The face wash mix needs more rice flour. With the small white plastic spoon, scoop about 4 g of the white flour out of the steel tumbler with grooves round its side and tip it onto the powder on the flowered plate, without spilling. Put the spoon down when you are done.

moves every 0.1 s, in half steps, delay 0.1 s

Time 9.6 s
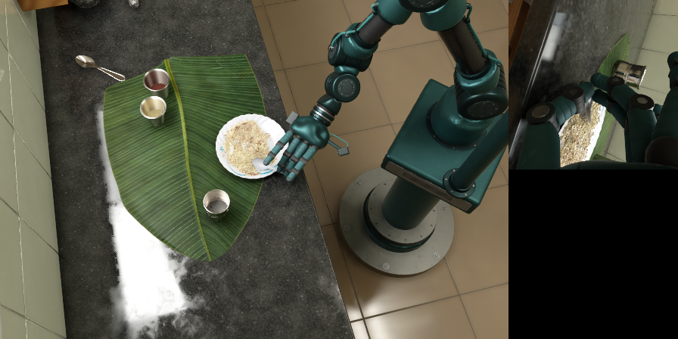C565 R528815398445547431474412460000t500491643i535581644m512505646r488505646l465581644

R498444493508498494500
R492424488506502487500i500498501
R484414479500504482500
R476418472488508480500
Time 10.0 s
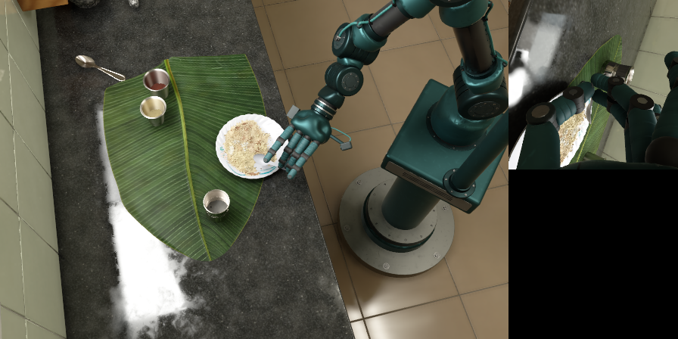C565 R527802395448553433468415457000t500491643i535578645m512505646r488505646l465578645

R472426469478512479500
R470440467473512480500
R470450470470512480500
R468460473470512480500
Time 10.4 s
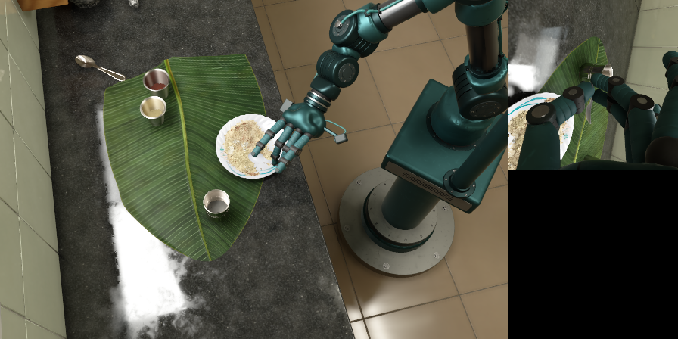C565 R522789390451551429455416470000t500491643i535577645m512505646r488505646l465578645

R468464473471514479500
R466468475471512479500
R466472475472512477500
R464474478472512477500
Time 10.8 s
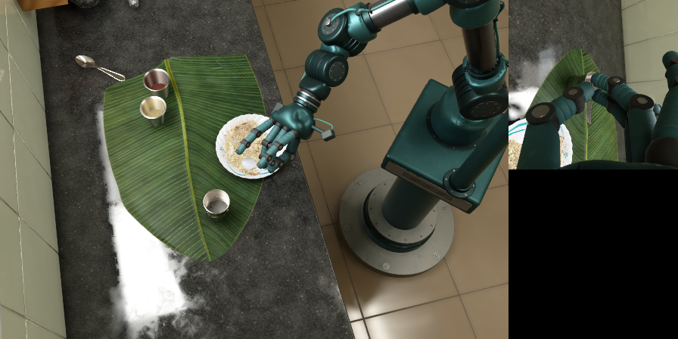C565 R516781384452544424440420492000t500491643i535577645m512505646r488505646l465578645

R464476478474512475500
R464482481474512475500
R464484481474512475500
R464488483475512474500
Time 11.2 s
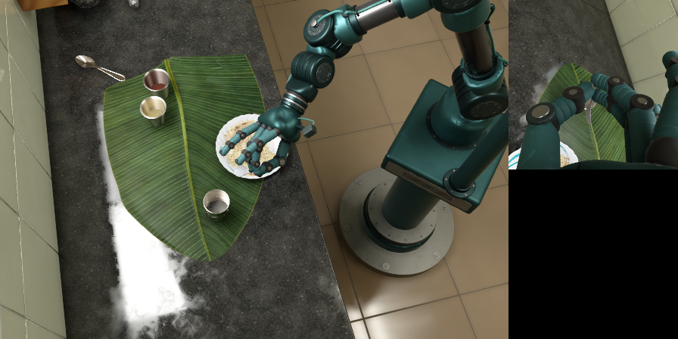C565 R508776379453537420425435514000t500491643i535577645m512505646r488505646l465578645

R463488485475512474500
R463492485475512474500
R462496484474512475500
R462504487475510477500
